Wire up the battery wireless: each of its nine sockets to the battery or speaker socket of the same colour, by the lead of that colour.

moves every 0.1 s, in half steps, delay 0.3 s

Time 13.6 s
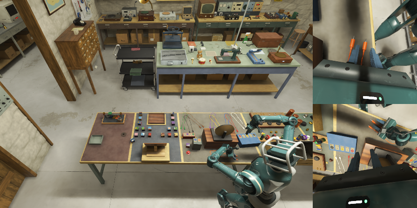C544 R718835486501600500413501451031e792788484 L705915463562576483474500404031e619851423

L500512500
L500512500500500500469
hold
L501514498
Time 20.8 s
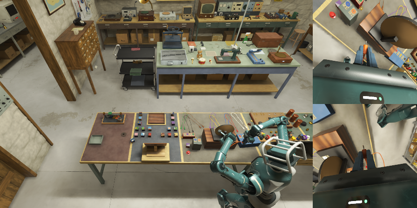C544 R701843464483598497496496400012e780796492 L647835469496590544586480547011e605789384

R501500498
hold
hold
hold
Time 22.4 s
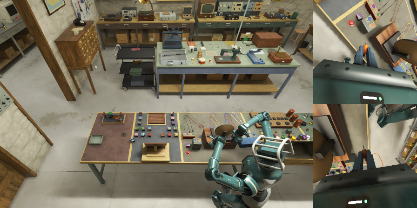C544 R669844465484598494515496401012e741796507 L615835459488590543575481563011e590789368

B541532577
B541532577
B539530574
B537528570
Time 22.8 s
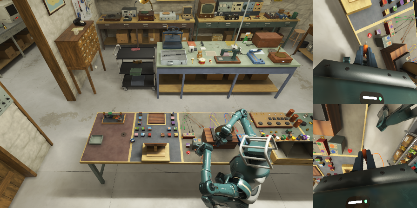C544 R632844458485598491537497407012e692796516 L580836440479590539559480578011e577789345

B534526565
B531523558
B526520549
B521516539
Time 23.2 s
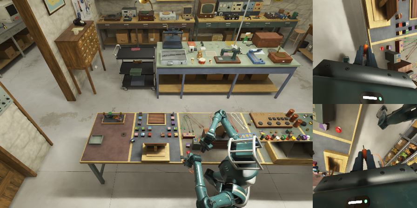C544 R597844443488599488557497418012e643796513 L551836414471590533540480590011e569789321

B516511529
B510507519
B504503508
B502501501
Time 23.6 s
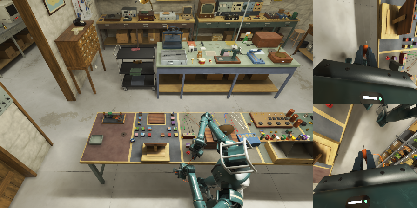C544 R576844427490599486569497428012e611796504 L534836392466590528526480595011e567789303

B505500499
B509502499
B513503500
B517505500
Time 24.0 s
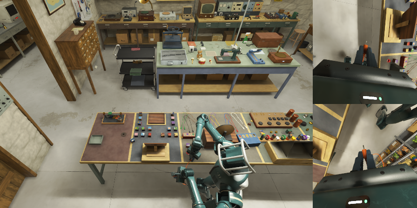C544 R572844424490598486571497430012e603796502 L532835387465590527522480595011e567789299

B521506500
B524506500
B527507499
B530508499
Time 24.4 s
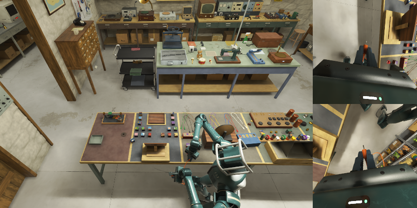C544 R566843424490598486571497430012e598796502 L526835387465590527522480595011e561789299

B534509499
B538510500
B541511499
B544511499
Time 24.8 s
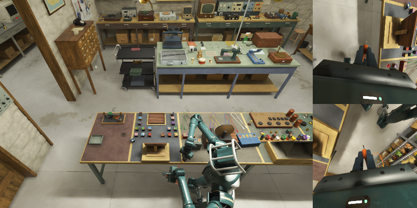C544 R554844424490598486571497430012e586796501 L514835387465590527523480595011e549789299

B546512499
B549513499
B552513499
B555514499
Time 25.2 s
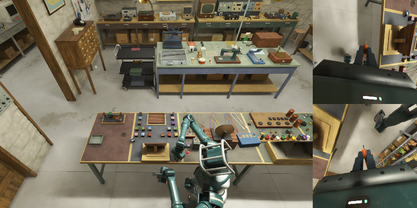C544 R536844424490598486571497430012e568796501 L495835387465590527523480595011e530789299

B557515499
B560516498
B562516498
B563516499
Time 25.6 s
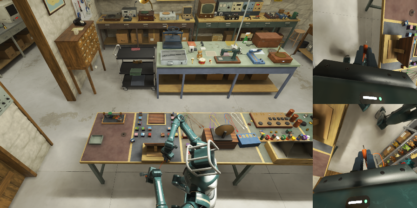C544 R512844423490598486571497429012e545796501 L472835387465590527523480595011e506789298

B565517499
B566517499
B569518498
B569518498
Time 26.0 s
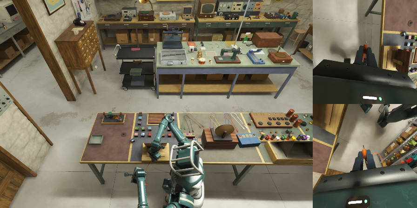C544 R484844423490598486570497429012e517796500 L444835387465590527524480595011e478789298

B571519498
B572519499
B572519499
B572518499
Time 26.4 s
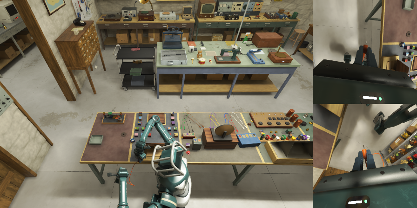C544 R453844423490598486570497429012e487796500 L413835387465590527524480595011e446789298

B572518498
B573519498
B573519498
B573519499
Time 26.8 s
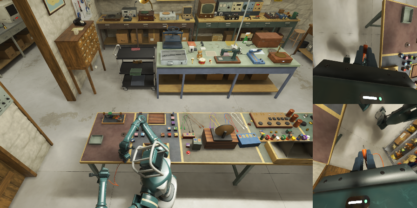C544 R421844423490598486570497428012e454796500 L380836387465590527524480595011e413789298

B572519499
B570518498
B569518498
B568518499
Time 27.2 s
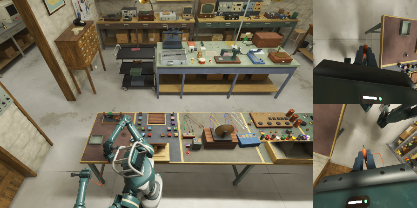C544 R387844423490598486569497428012e422796500 L346835388465590528525480595011e379789299

B567518499
B566517498
B565516498
B562516499
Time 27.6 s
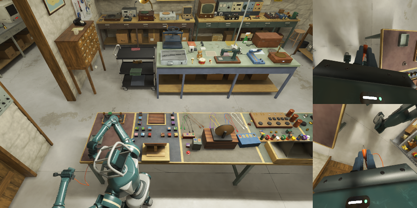C544 R356844424490598486569497428012e390796500 L315835388466590528525480595011e347789299

B560516499
B558515499
B556514499
B552514499
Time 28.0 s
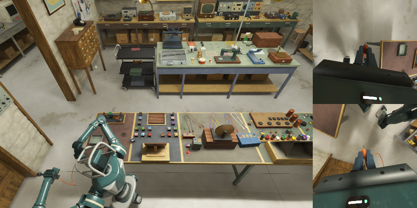C544 R326844425490598486569497427012e361796501 L285836389466590528526480595011e317789300

B550513499
B548512499
B545512499
B541511499
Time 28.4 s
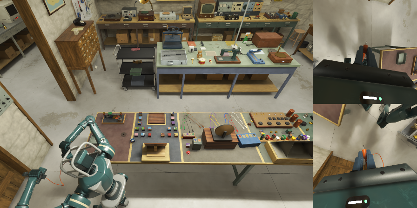C544 R301844425490598486569497427012e336796501 L259836390466590528526480595011e291789300

B538510499
B535509499
B531508499
B528507499
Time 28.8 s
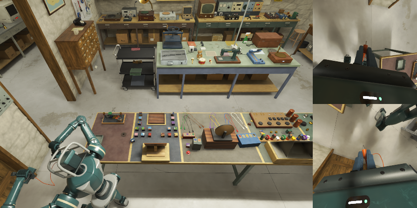C544 R280844425490598486568497427012e316796502 L239836390466590528526480594011e270789301

B524506499
B521505500
B517505500
B513504500
